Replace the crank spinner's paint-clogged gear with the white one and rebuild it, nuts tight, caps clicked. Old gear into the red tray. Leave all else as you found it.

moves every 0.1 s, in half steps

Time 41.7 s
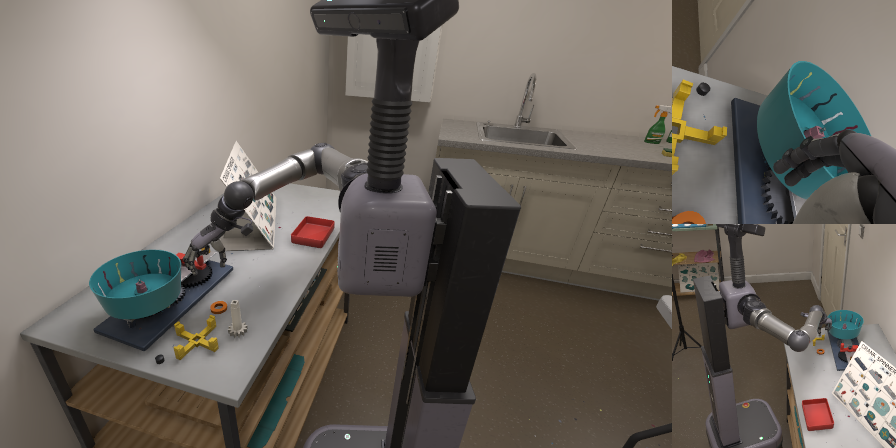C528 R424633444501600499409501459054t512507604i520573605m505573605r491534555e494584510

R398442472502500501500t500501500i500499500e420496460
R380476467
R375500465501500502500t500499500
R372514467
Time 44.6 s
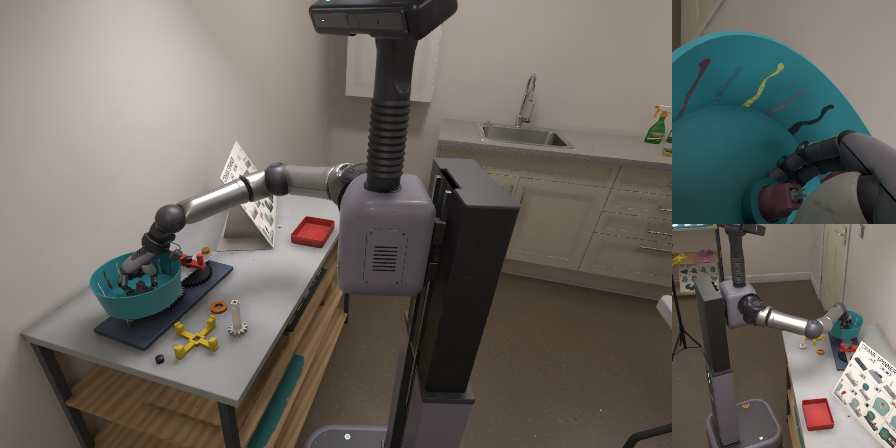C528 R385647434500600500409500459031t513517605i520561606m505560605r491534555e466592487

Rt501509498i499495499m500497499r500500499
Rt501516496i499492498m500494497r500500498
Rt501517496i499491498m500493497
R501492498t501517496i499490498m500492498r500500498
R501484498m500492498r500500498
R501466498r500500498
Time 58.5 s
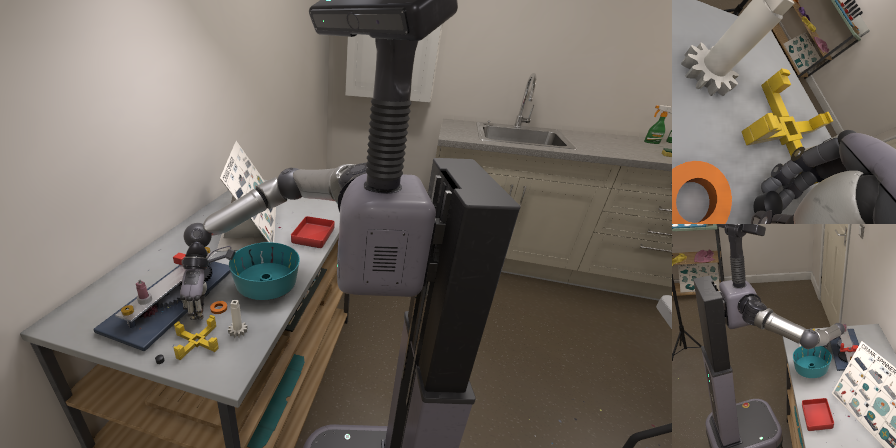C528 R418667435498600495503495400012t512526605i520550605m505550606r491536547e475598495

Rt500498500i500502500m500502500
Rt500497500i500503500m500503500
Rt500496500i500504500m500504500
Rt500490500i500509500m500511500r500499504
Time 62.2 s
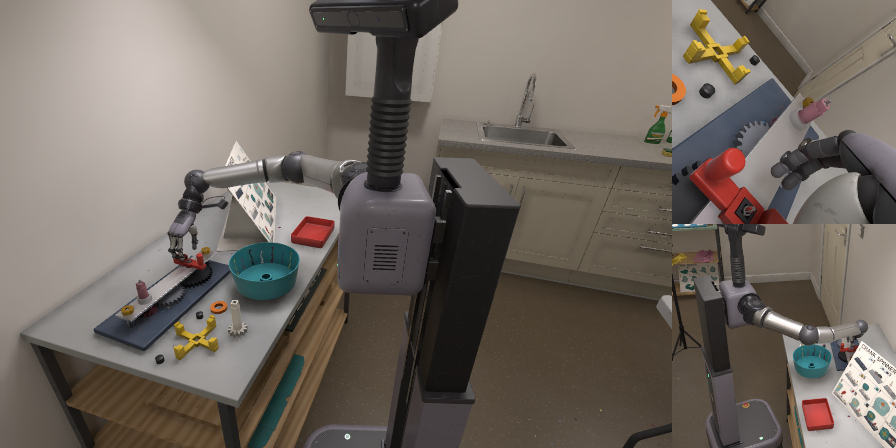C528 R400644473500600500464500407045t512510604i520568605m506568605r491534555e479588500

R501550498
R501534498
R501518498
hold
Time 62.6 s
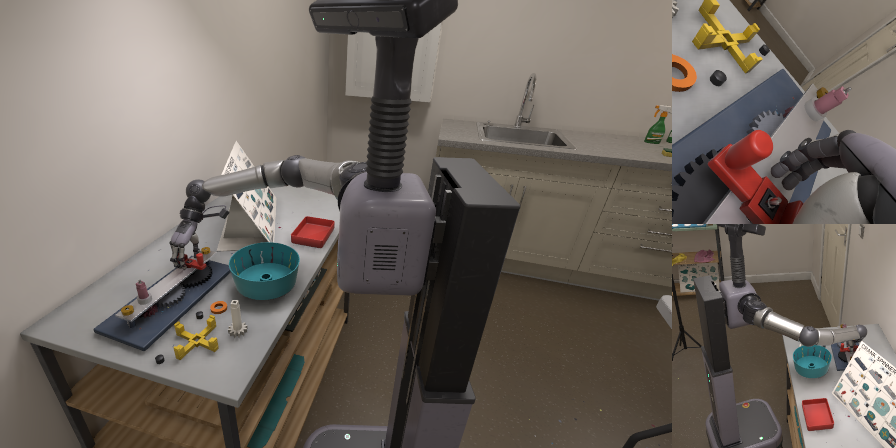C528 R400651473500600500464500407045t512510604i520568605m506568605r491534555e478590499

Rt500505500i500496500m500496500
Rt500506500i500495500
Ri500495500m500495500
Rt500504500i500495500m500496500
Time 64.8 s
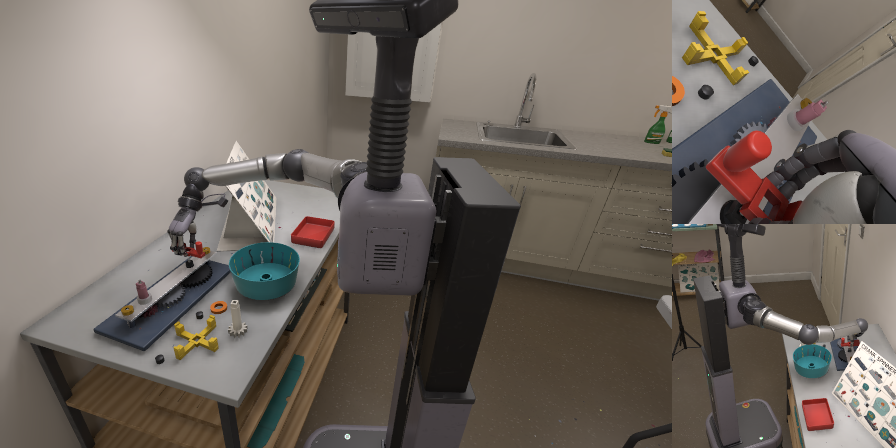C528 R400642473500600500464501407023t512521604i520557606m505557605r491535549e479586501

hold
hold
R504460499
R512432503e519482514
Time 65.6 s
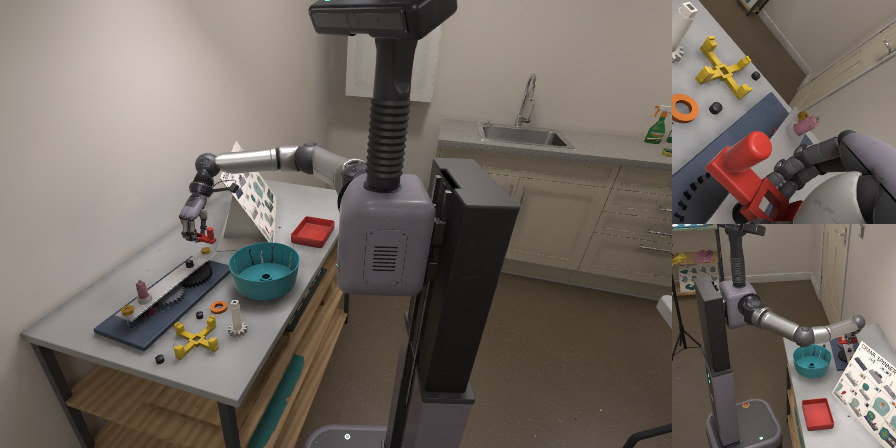C528 R411633479500600501464501407023t512521604i520557606m505557605r491536547e490583508

R628522567
R628526567501498498500
R628526567
R626524566
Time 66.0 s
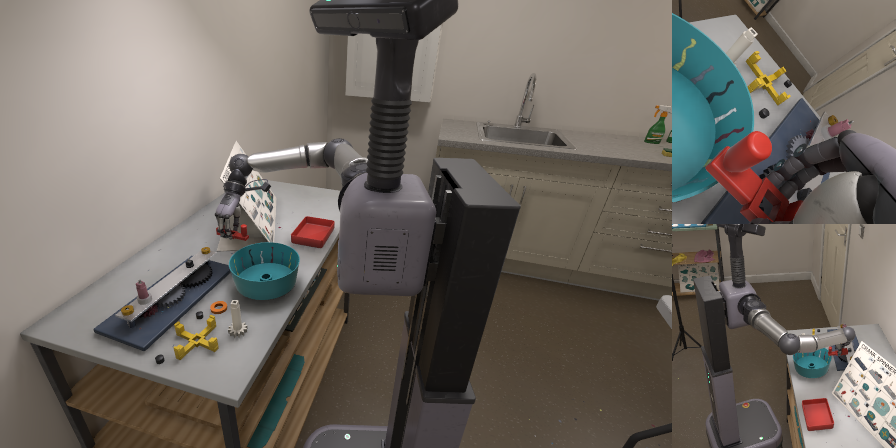C528 R431636490500600501464501407023t512521604i520556606m505557605r491536547e510581514

R626524566501500498500
R626524566
R628526569e602480492
R623530565501500498500e591478487
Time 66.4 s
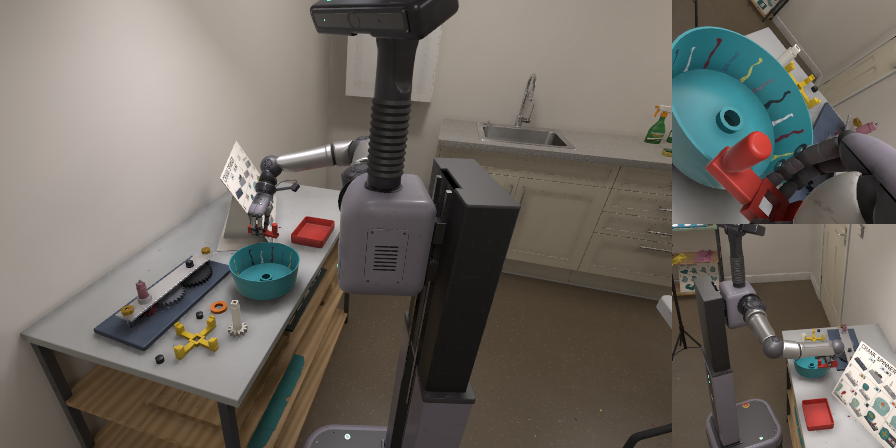C528 R452641502500600501464501407023t512521604i520556606m505557605r491536547e528579515

R601556553
R574584538
R541606523
R519614512
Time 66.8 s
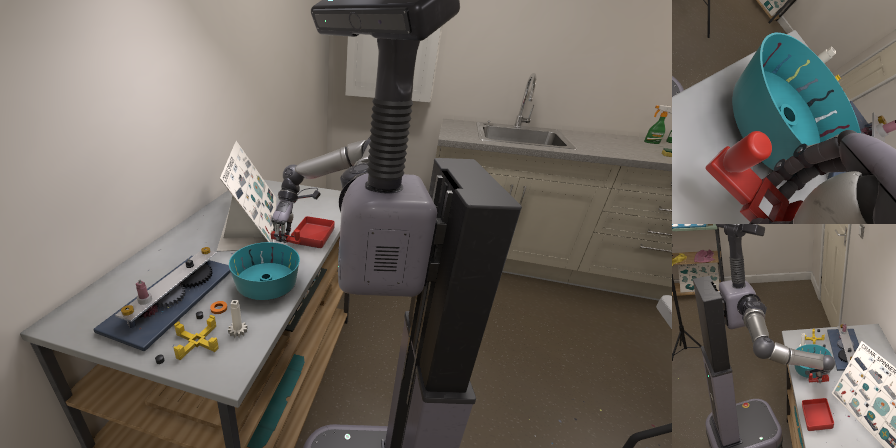C528 R466653509501600501464501407023t512521604i520556606m505557605r491536547e536577514

R505596504
R502570501502500499500t501511497i499494498m500496498
R501540498t500504499i500498499m500498499
Rt500499500i500501500m500501500
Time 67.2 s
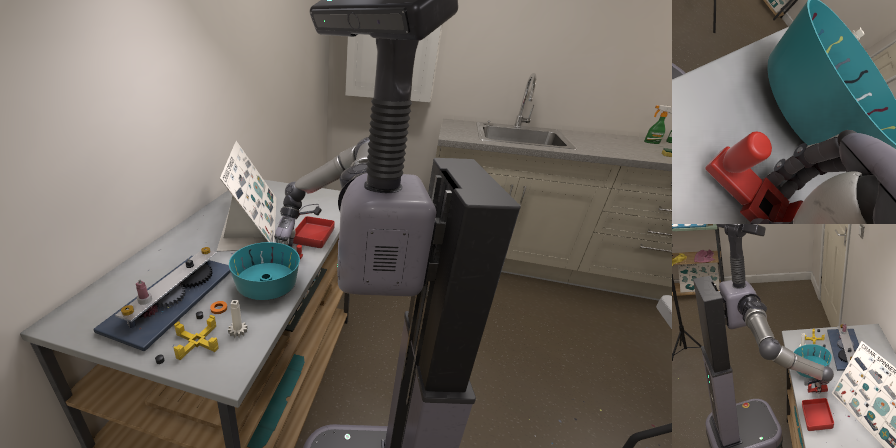C528 R467666510501600501464502407024t512521604i520557606m505558605r491536547e530580515

Rt500498500i500502500m500502500
Rt500497500i500503500m500504500
Rt500496500i500504500m500504500
Rt501491500i500511500m500509500r500499504
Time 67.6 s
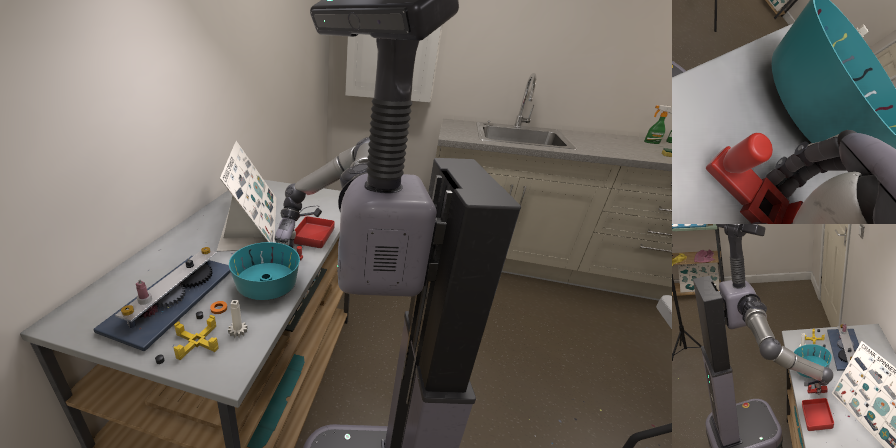C528 R467667510501600502464502407031t512517604i520560606m506561605r491536547e530580515

hold
Rr500500505
Rt500498500i500502499r500499505
hold
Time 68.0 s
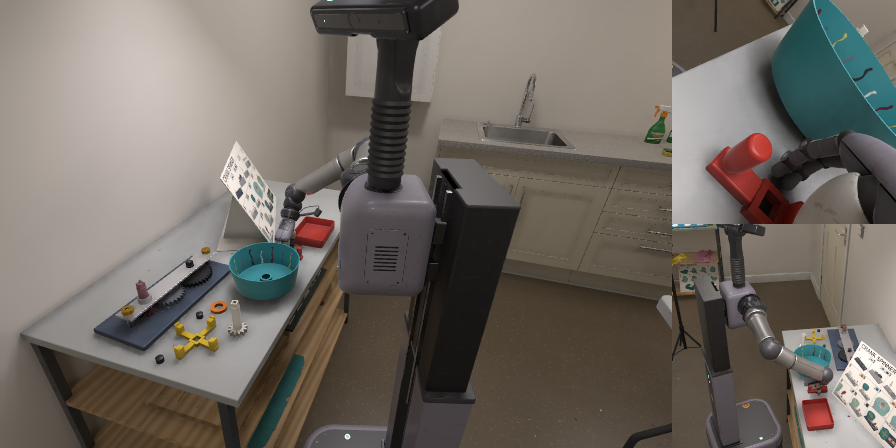C528 R467667510501600502464502407046t513510604i520569605m506569605r491535552e530580515

Rr500499503
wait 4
R499498498
hold
hold
R499468498500508500500
R499436498500518500500
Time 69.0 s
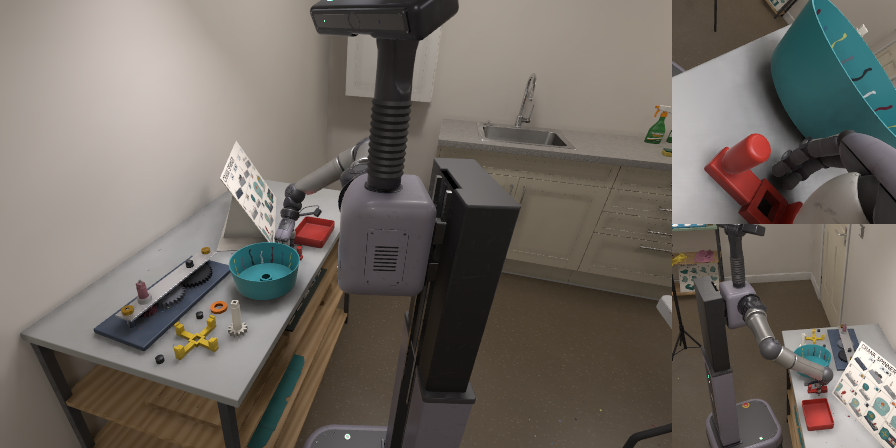C528 R467666510501600502464502407046t512510604i520569605m506569605r492534555e530580515

R496406499500532500500
R493396496500542500500t500501500
R481408492500548500500t500505500i499497501m500498500
R468428489499550502500t500502500e530476490
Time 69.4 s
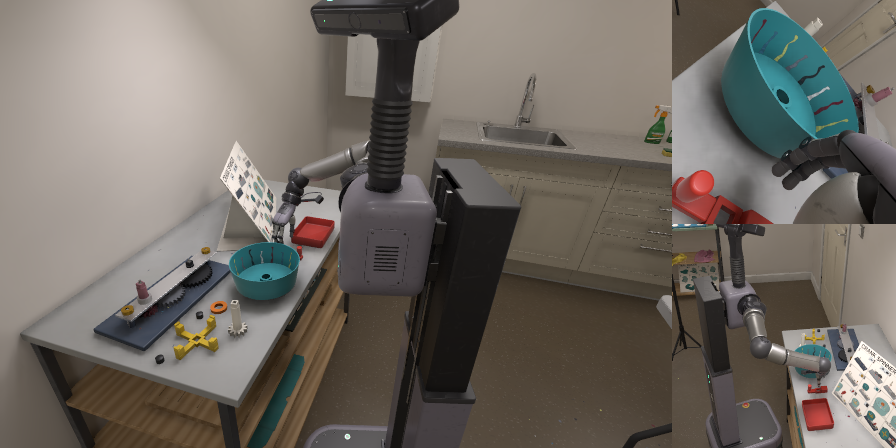C528 R466651510501600502445502416045t512511604i520569605m506568605r492534555e540576512

R456452485499550502500t500505500m500498500e512480495
R447470480499550502500t500499500i500499500
R442484479499550502500t500499500
R436490477499552502500
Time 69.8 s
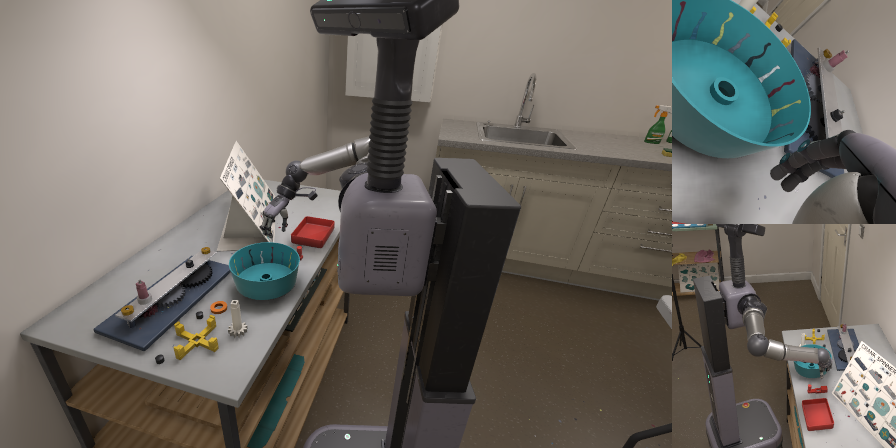C528 R458645507501600501424502435041t512513604i520566606m506567605r492534555e541573512

R432494476499552502500
R431496473499552502500
R430498475499550502500
R429496473499550502500
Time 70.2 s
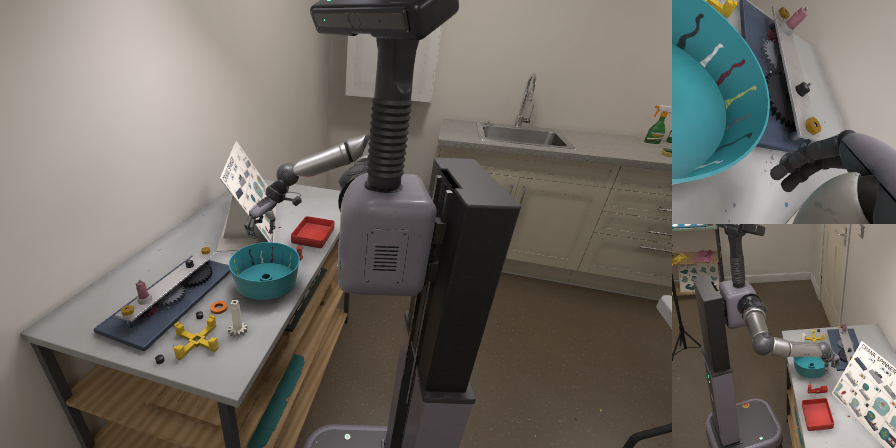C528 R449644504501600501410501457042t512512604i520566606m506567605r492534555e536573513

R430496475500552500500
R431496473500552500500
R431498473499552502500
R430498475499552502500
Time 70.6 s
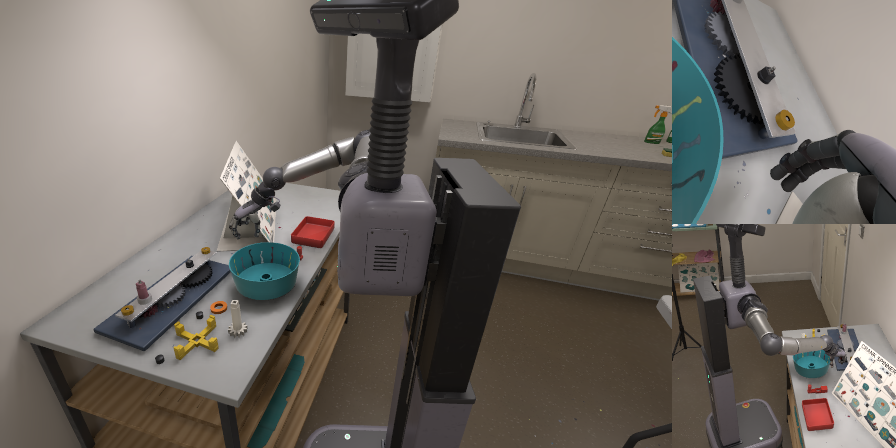C528 R436644500502600500401502488042t512512604i520566606m506567605r492534555e527575515

R428496475501552502500
R428496477501552502500
R428496475501552502500
R430496475499554502500
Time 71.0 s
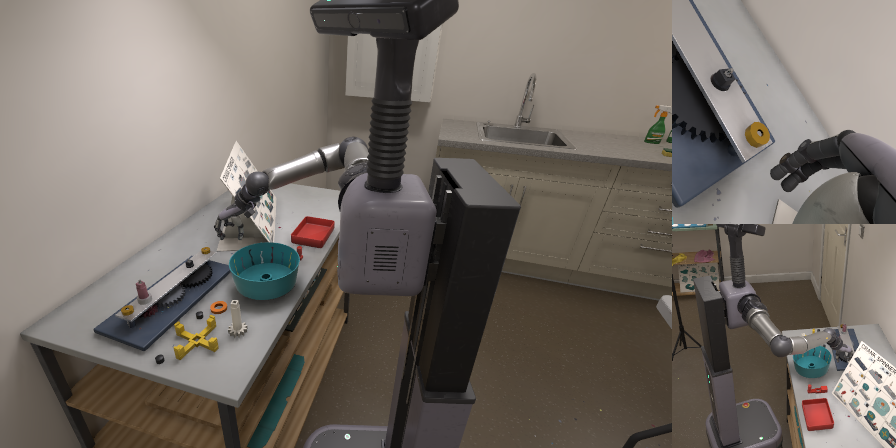C528 R424644496501600500401501517042t512512604i520566606m506567605r492534555e516581515

R430496475499552502500
R430496475501552502500
R430496475501552502500
R435496475501550502500e413538468
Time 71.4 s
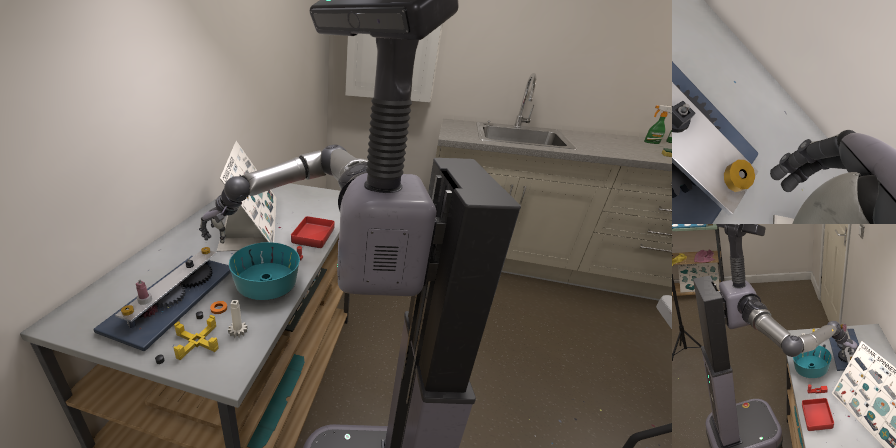C528 R414644493501600500409501541042t512512604i520566606m506567605r492534555e502586512

R453496482502536501500
hold
R493498496
hold
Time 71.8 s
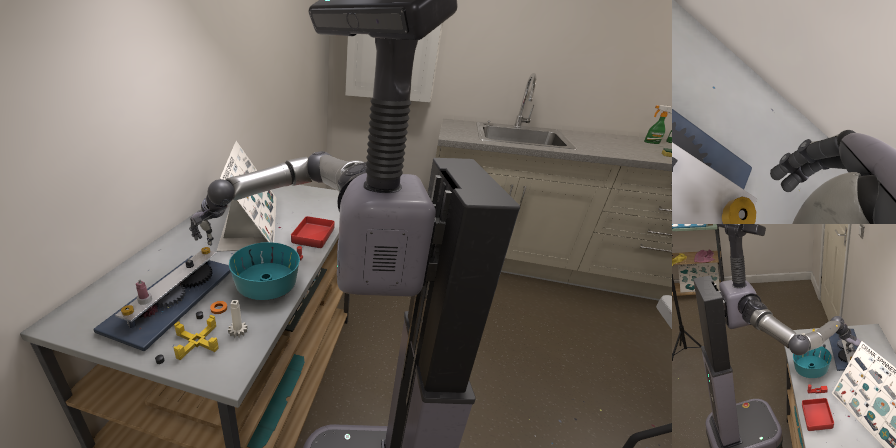C528 R406643490500600500419500558042t512512604i520566606m506567605r492534555e494590509

hold
hold
R503518497
R503534497
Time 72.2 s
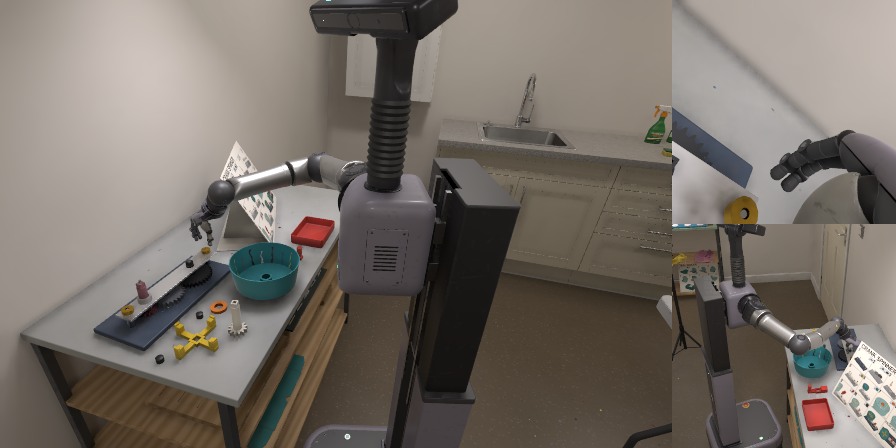C528 R407644490500600500419500558042t512512604i520566606m506567605r492534555e494590509

R502548499
R502548499
R502534499
hold
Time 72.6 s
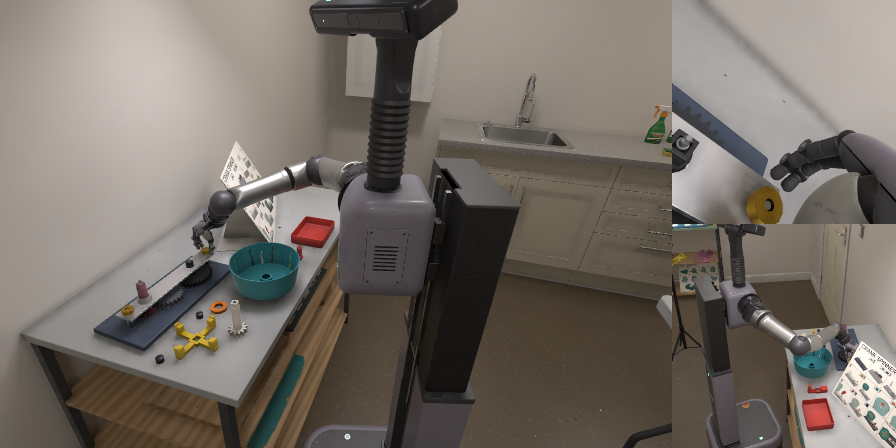C528 R407651490500600500419500558042t512512604i520566606m506567605r492534555e494592508

hold
Rt500504500i500496500m500496500
Rt500505500i500495500
Ri500494500m500495500
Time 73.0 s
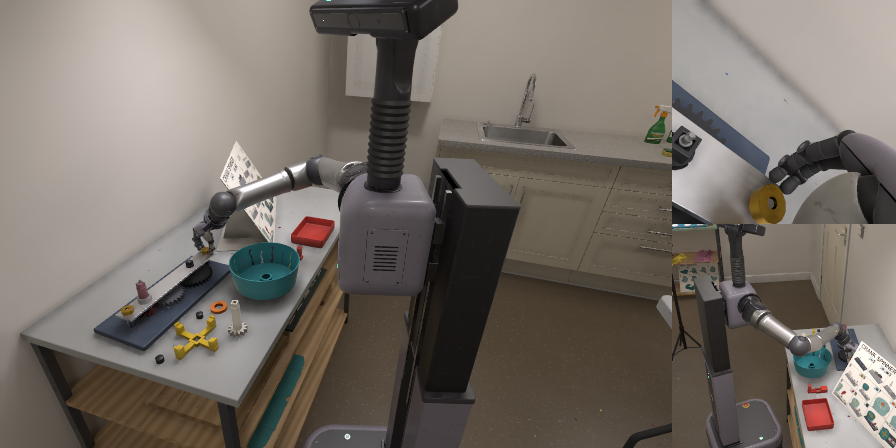C528 R407652490500600500419500558035t512515605i520562606m506563605r492534555e494592508

Rt500504500i500494500m500496500
Rt500504500i500494500m500496500
Rt500504500i500494500m500496500
Rt500504500i500494500m500496500
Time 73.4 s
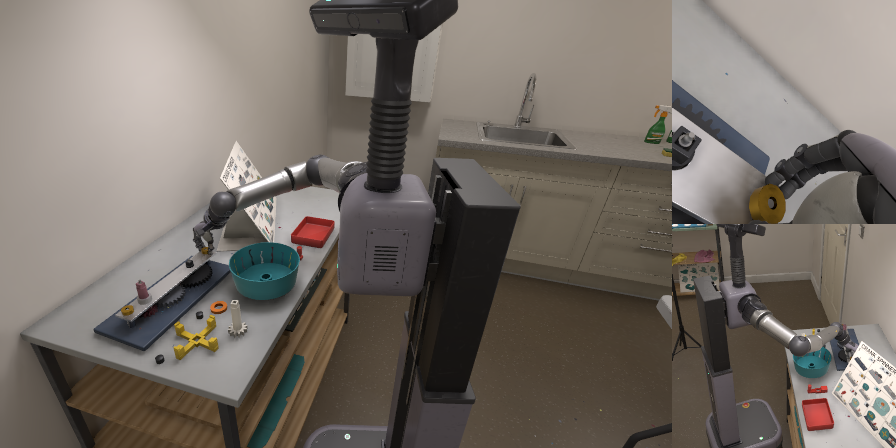C528 R407652490500600500419500558025t513520605i520556606m505558605r492534555e494592508

Rt500504500i500499499m500496500
Rt500505500i500500499m500496500
Rt500500499m500496500
Rt500505498i500495499m500498499
Rt501516495i499489497m499493497r500500498
Rt502520494i498488497m499491496
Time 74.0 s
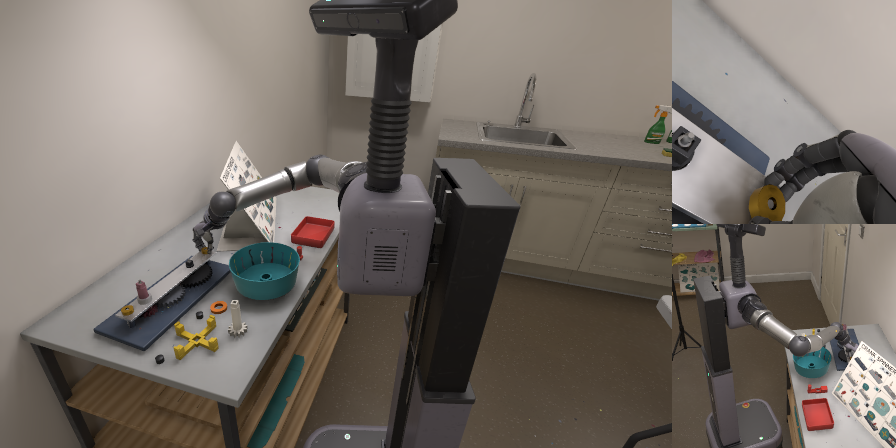C528 R407652490500600500419500558019t513523604i520554605m505555605r492534554e494592508

Rr500500497
R501498498498494501500t502519494
R501498498498464499500t502519494i498489497r500500498
R502498499500430500500t502520493m500491496r500500498
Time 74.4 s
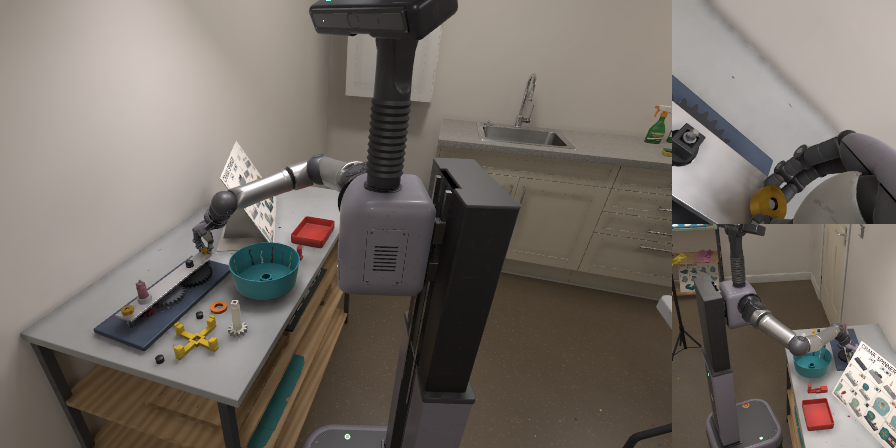C528 R407652490500600500413501550019t513524604i519555605m505555605r492534552e494592509

R502498499500404500500i499488496r500500498
R502498499500392500500t501522492i499487496m500490496r500500498
R502498499499392502500t501524491i498486495m500488495r500500498
R501498498499396502500t501521493i498487496m500489496e506500502
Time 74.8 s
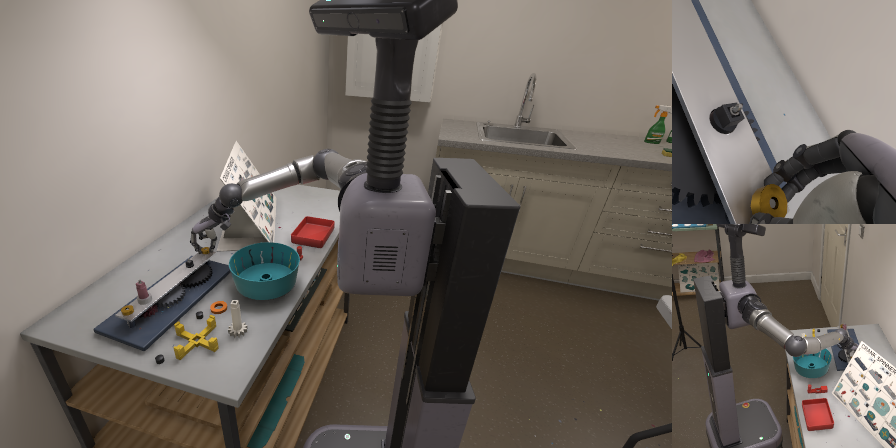C528 R407652490501600500400501493018t513524604i520555605m505555605r492534549e499589511

R500496500499422504500t501509498i499495499m500495499r500501500
Rt500499500i500501500m500501500r500500501
Rt500498500i500502500m500502500
Rt500497500i500503500m500503500
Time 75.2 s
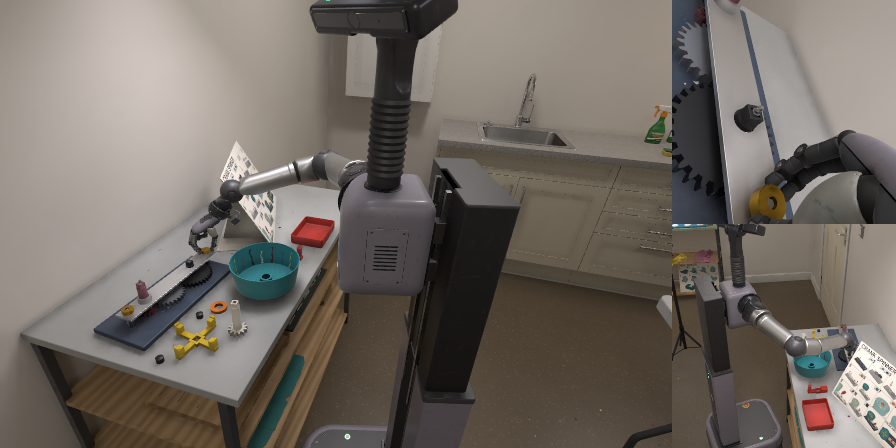C528 R407652490500600500406500467023t514522604i520557606m505557605r492534550e499589511

Rt500497500i500504500m500504500
Rt499490500i500510500m500509500r500500502
Rt499491500r500500504
Rr500500504
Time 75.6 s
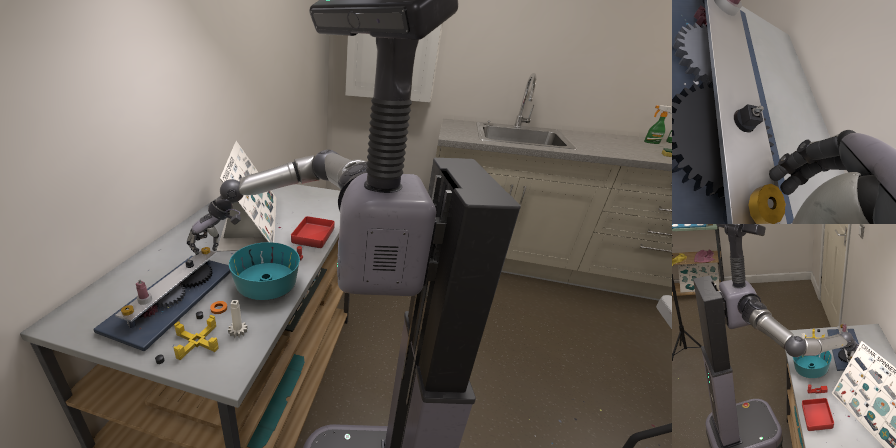C528 R407652490500600500406500467037t513515604i520565606m505564605r492534552e499589511

Rr500500503
R499498498r500500502
R490500499500502500500
R476502503500506500500
R464502508500510500500
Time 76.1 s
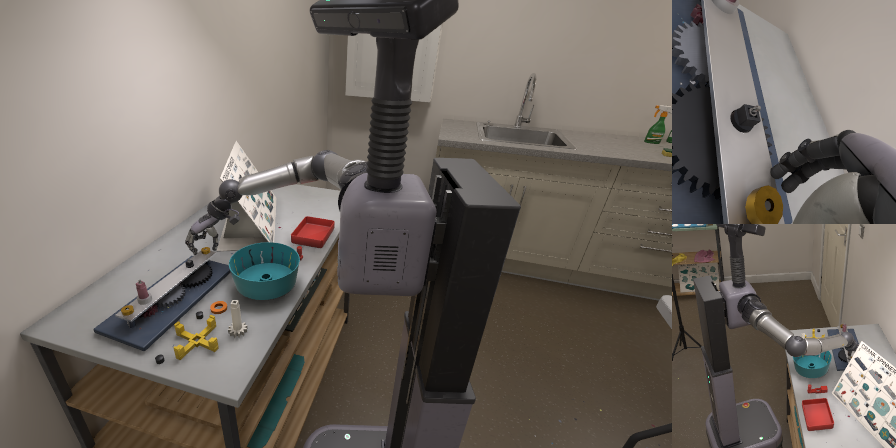C528 R406652491500600499405500468042t513512604i520567606m505566605r492534555e498590511

R455500512500514500500
R453498503502514501500
R455498489502514501500t500502500
R467498470502514501500t501505500
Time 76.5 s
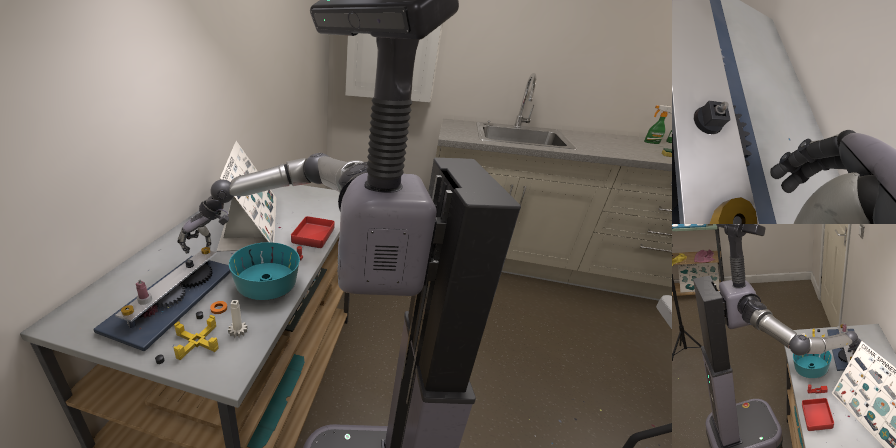C528 R399652492500600500403500475047t511507604i520567606m505566605r492534555e492591508

R484498456500514500500t502506500
R509498455500514500500t505507500
R530498461500514500500t508504501
R546500484500514500500t509499501
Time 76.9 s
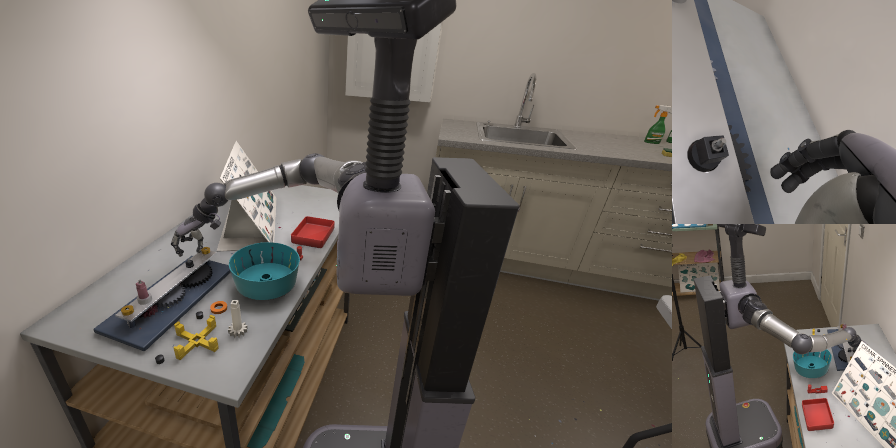C528 R397652486500600500402500483035t510519603i520567606m505566605r492534555e491591507

R549500510500514500500t507495501
R536500533500514500500t503493501
R518500547500514500500t500493501
R493500546500514500500t496493501
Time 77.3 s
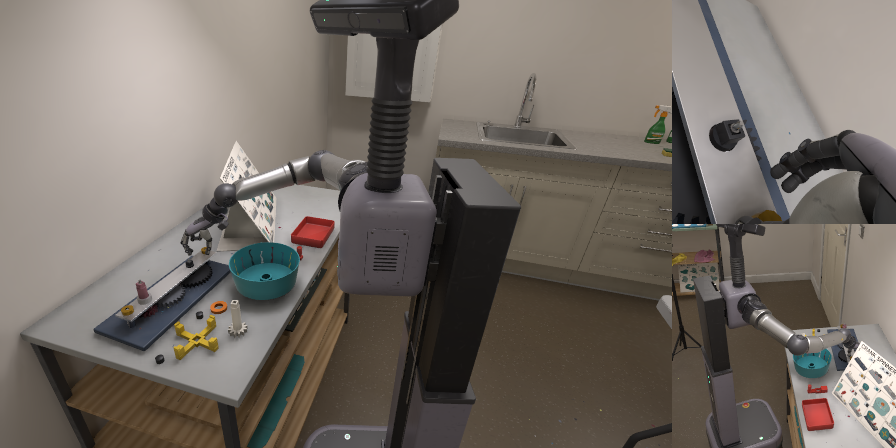C528 R403652489500600500400500490040t522514605i520567606m505566605r492534555e496589510

R472500540500514500500t493495500e488514492
R459498519500512500500t492500500e473516486
R454498495500512500500t491506499
R465498471502512501500t494509500
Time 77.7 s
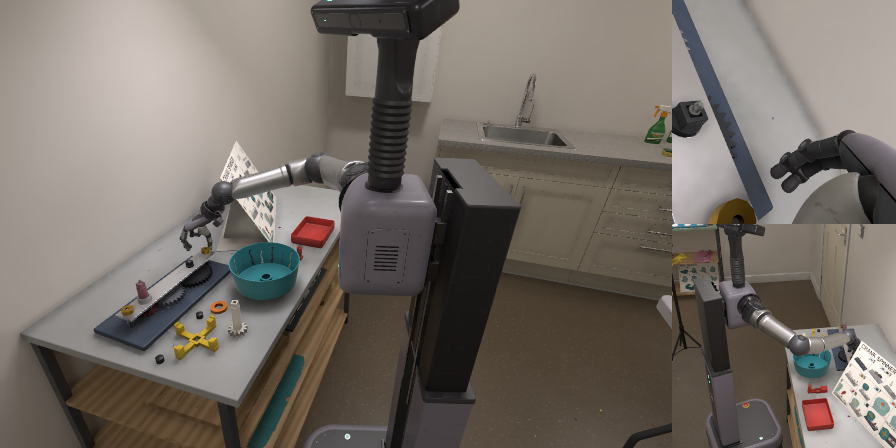C528 R399652494501600499400501498051t512503604i520567606m505566605r492534555e493591508

R482496455501514502500t498511500
R507496454501514502500t503510500
R530498461499514502500t508507500
R545500482500514500500t511500501
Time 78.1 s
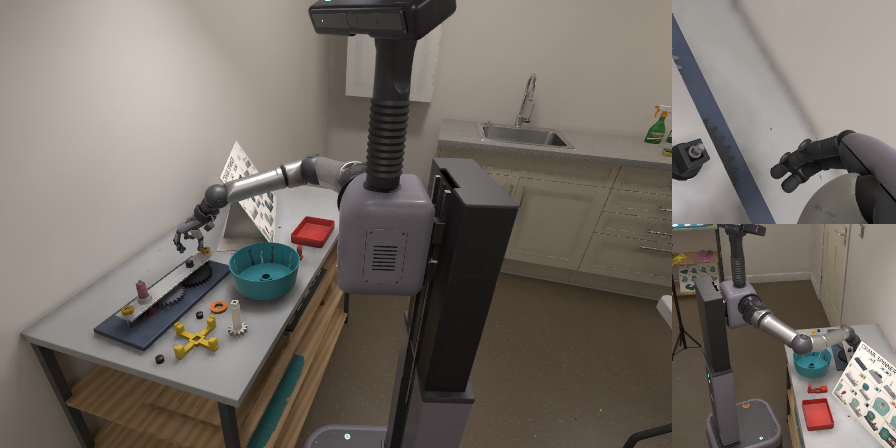C528 R397652488499600500400499505033t506521603i520567606m505566605r492534555e491591508

R550502506501514498500t510494501
R539502530501514498500t507489502
R524504547501514498500t501486502
R498502549500514500500t496486502
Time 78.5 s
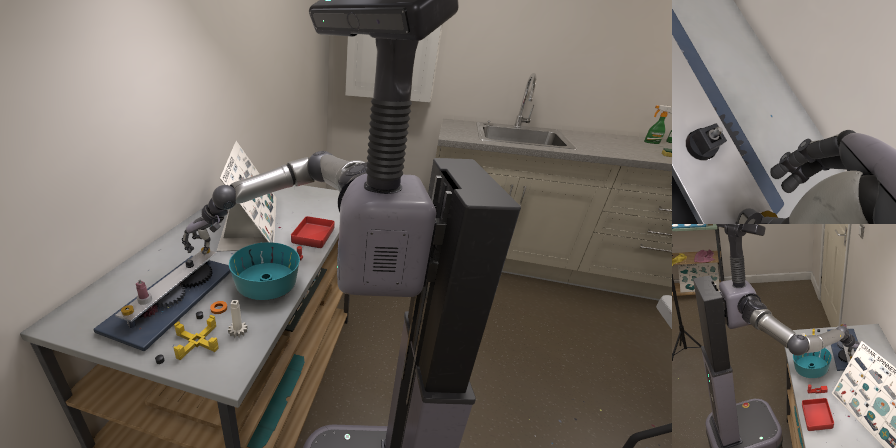C528 R403651490500600500401500513037t524517604i520567606m505566605r492534555e496590510

R477502543500514500500t491489501
R462500524500514500500t489497500
R455500497500514500500t491505500
R464498473502514501500t493510500
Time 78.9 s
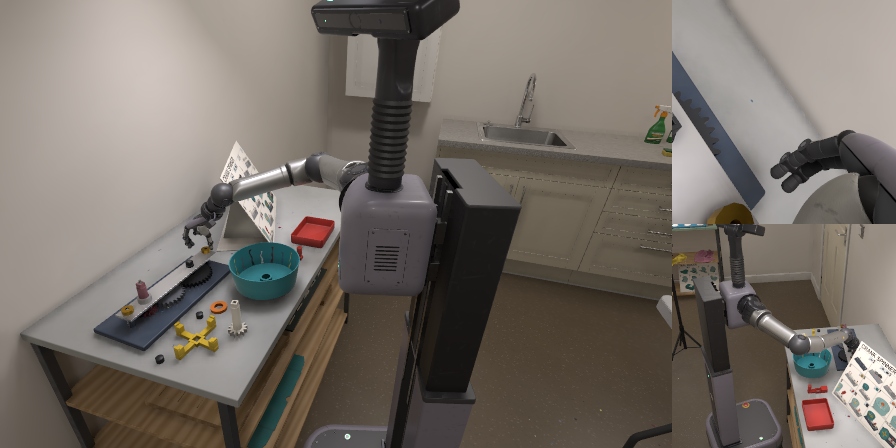C528 R399652496500600499402501521054t511500604i520567606m505566605r492534555e493590508

R480496455501514502500t498512500
R506496452499514502500t504513500
R527498456499514502500t511510501
R541498473500514500500t516504502e526502512
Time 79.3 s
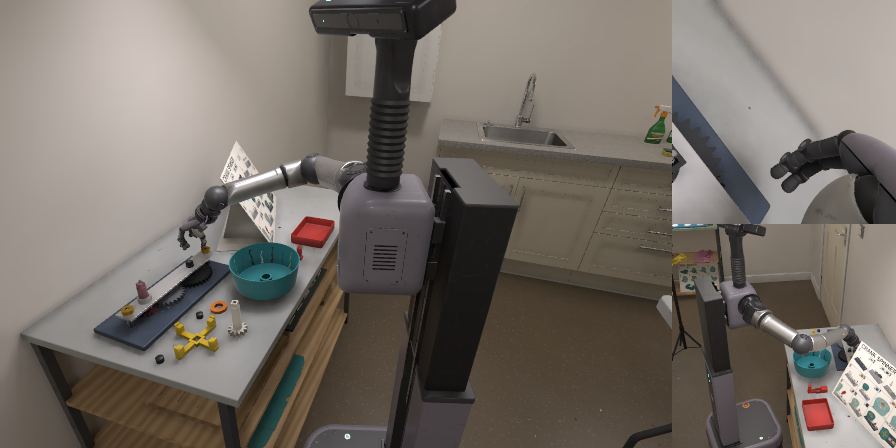C528 R398652491500600500404500528033t498521601i520567606m505566605r492534555e491591507

R548500493500514500500t516495503
R542504521501514498500t515485504
R527504541501514498500t509478504
R507504548499514498500t502474504
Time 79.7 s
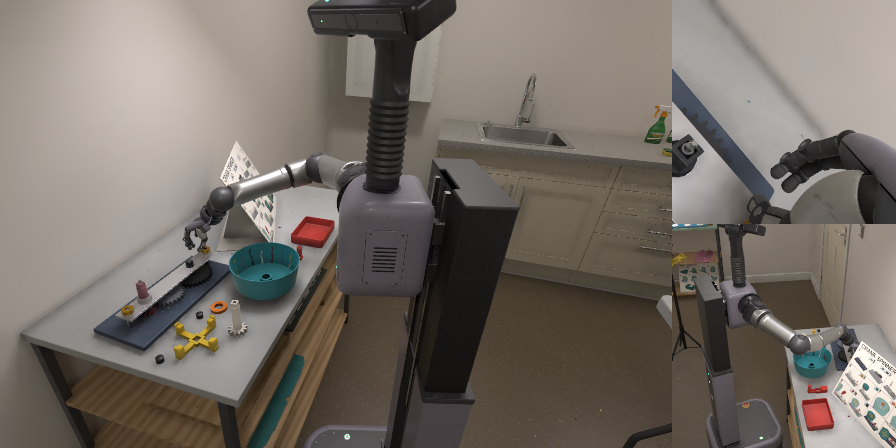C528 R402651491499600500406499535024t525530601i520567606m505566605r492534555e494590509

R487506546501516498500t497471503
R473506528501514498500t491471503
R469506506502514499500t486475501
R480506484502512499500t482481501
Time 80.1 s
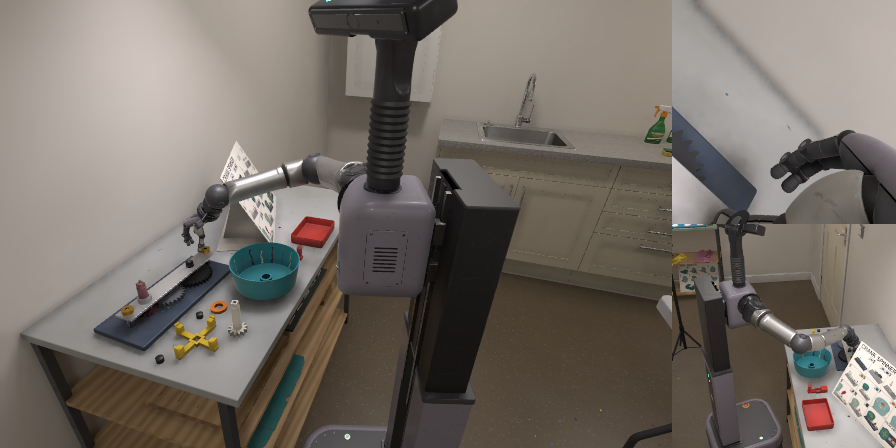C528 R398651495499600499410500543048t533507603i520567606m505566605r492534555e491591507

R493506467502512499500t481488500
R515504463502512501500t481494500
R534500468502512501500t484499499
R548498487502512501500t483504498
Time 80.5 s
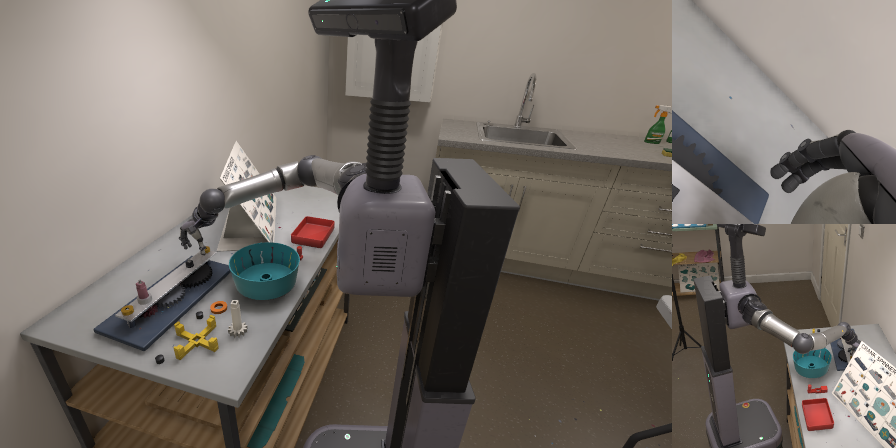C528 R398652491500600500413500550056t513498604i520567606m505566605r492534555e489592506

R548498508500512500500t491508499
R543498525500514500500t502511501
R535498537500514500500t508509501
R525498530t507507501
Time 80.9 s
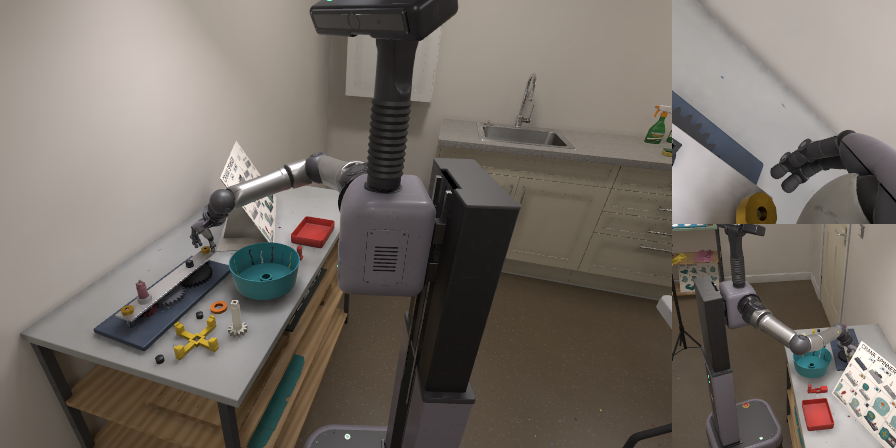C528 R406652494500600500417500556046t509508604i520567606m505566605r492534555e494590509

R513498518
Rt502502500
hold
hold
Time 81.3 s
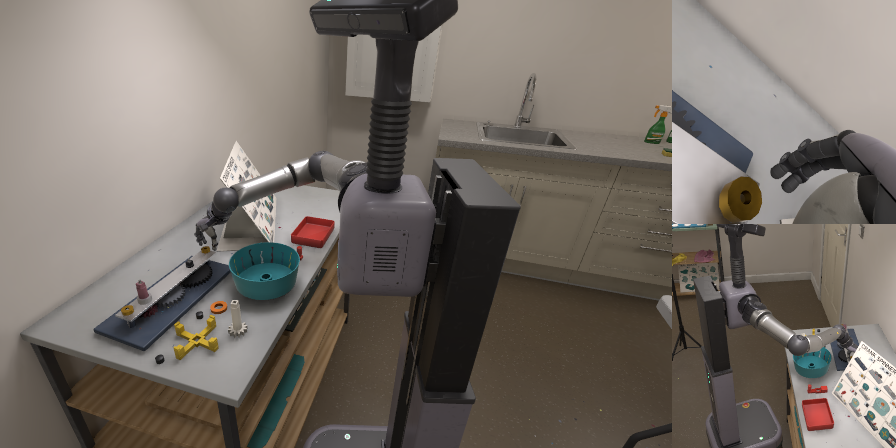C528 R407652496500600500418500558042t513512604i520567606m505566605r492534555e496590510

R491500502
R479500506e486514492
R466500511e477516487
R459498511
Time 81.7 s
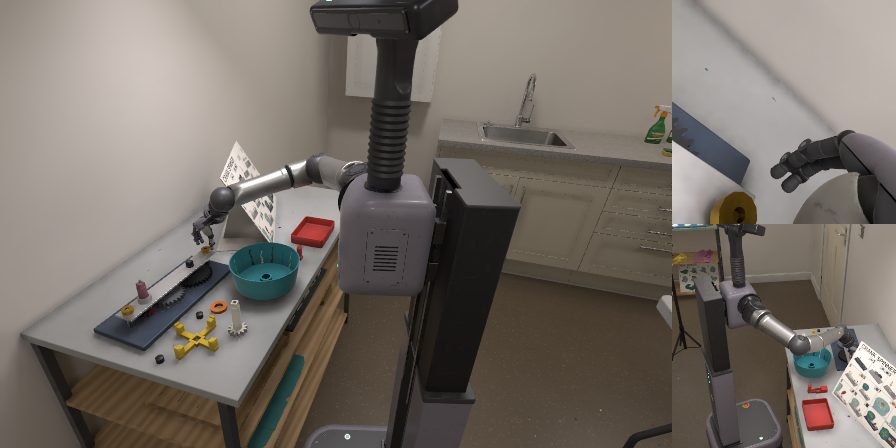C528 R404652498500600500418500558043t512511604i520567606m505566605r492534555e494591509

R455498497
R458498481
R471496462
R489498451t506501501
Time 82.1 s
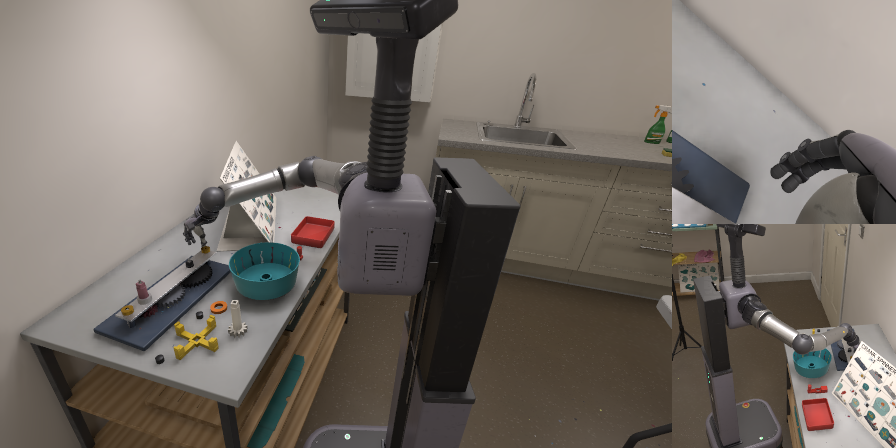C528 R398651496500600500418500558038t508516604i520567606m505566605r492534555e489593506

R515498450t507498501
R535500460t507494501
R548500487t504490501
R549500512t501490501
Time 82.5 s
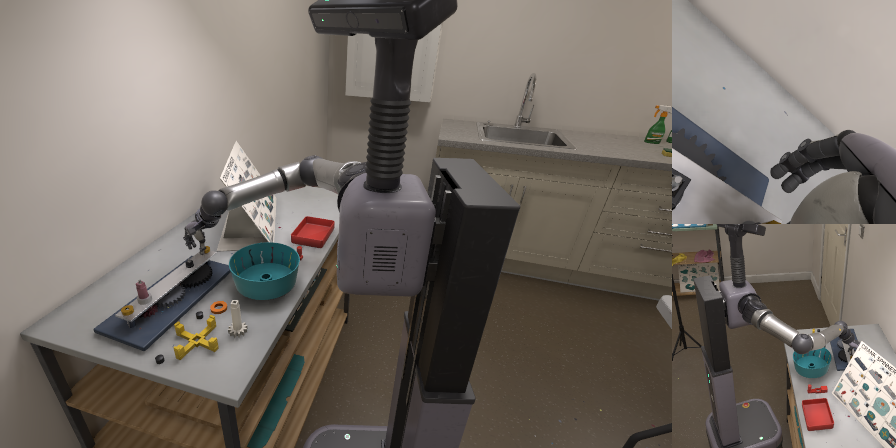C528 R402651491500600500418500558041t517513605i520567606m505566605r492534555e489592506

R532498534t498493501
R512498545t496496500
R486498540t495499500
R468498530t494503500
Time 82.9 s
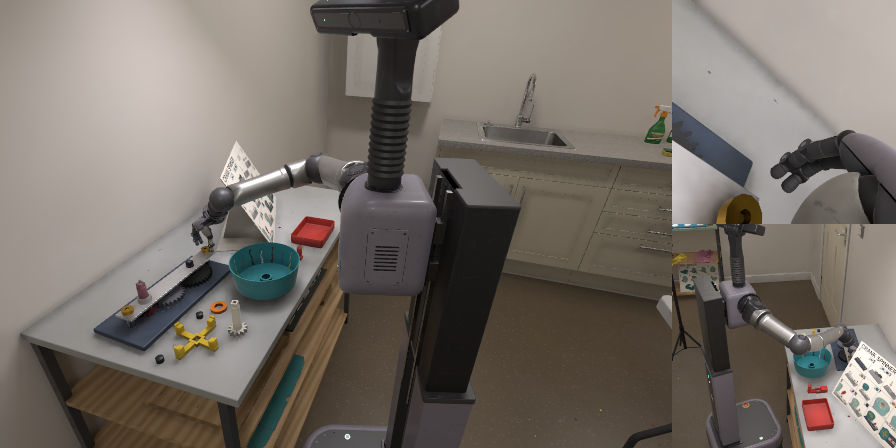C528 R404651497500600500418500558052t515502605i520567606m505566605r492534555e493591508

R457498506t495507500
R456498485t498510500
R469498464t502511500
R487496450t507510500e481512488
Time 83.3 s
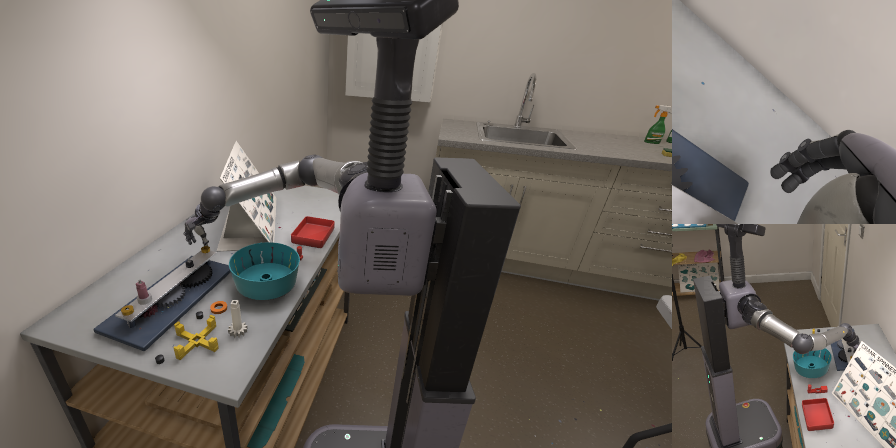C528 R398651497500600500418500558040t504514604i520567606m505566605r492534555e489592506

R511498449t510506500
R531500457t511499500
R545500482t509491501
R548502508t505487502
